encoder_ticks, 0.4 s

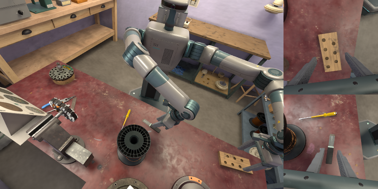R joints 108 -12 -119 64 -59 94 0, 587 71 74, -16 -37 -91, -92 39 0, 42. L joints 107 56 -113 70 -78 85 -80, 667 548 84, 0 0 -100, -100 2 0, 96. Torso joints 543. Base. Camera 994 -16 747, -66 -5 -75, -22 97 13
3273,1909,699,2776,1376,3121,2042,42,3270,2687,765,2840,1157,3020,1140,96,543,0,0,2048

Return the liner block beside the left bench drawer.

3361,1931,754,2800,1423,3193,2049,42,3357,2745,784,3024,1154,3092,1271,96,543,0,0,2048
